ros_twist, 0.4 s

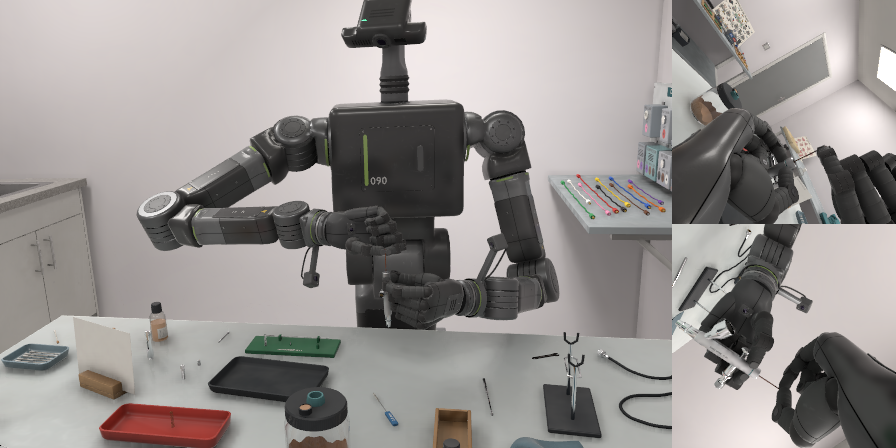R 441 -38 222, 94 34 2, -34 94 0, 0, tips 17 39 106, 19 50 108, 6 44 69, -9 41 62, -21 40 55. L 438 -51 173, -18 -96 23, -98 18 -2, 0, tips 18 -35 106, 19 -54 108, 7 -45 63, -10 -43 56, -22 -42 51. Base. Camera 1378 -68 502, -97 -5 -24, -4 100 -4

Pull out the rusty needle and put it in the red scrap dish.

right_twist: {linear: {x: 0.000, y: -0.001, z: 0.035}, angular: {x: 0.00, y: 0.00, z: 0.00}}
right_gripper: {position: 0.000}
right_thumb: {thumb_x: 0.000, thumb_y: 0.000, thumb_z: 0.000}
right_index: {index_x: 0.000, index_y: 0.000, index_z: 0.000}
right_middle: {middle_x: 0.000, middle_y: 0.000, middle_z: 0.000}
right_ring: {ring_x: 0.000, ring_y: 0.000, ring_z: 0.000}
right_little: {little_x: 0.000, little_y: 0.000, little_z: 0.000}
left_twist: {linear: {x: 0.000, y: 0.000, z: 0.000}, angular: {x: 0.00, y: 0.00, z: 0.00}}
left_gripper: {position: 0.000}
left_thumb: {thumb_x: 0.000, thumb_y: 0.000, thumb_z: 0.000}
left_index: {index_x: 0.000, index_y: 0.000, index_z: 0.000}
left_middle: {middle_x: 0.000, middle_y: 0.000, middle_z: 0.000}
left_ring: {ring_x: 0.000, ring_y: 0.000, ring_z: 0.000}
left_little: {little_x: 0.000, little_y: 0.000, little_z: 0.000}
cmd_vel: {linear: {x: 0.000, y: 0.000}, angular: {z: 0.000}}
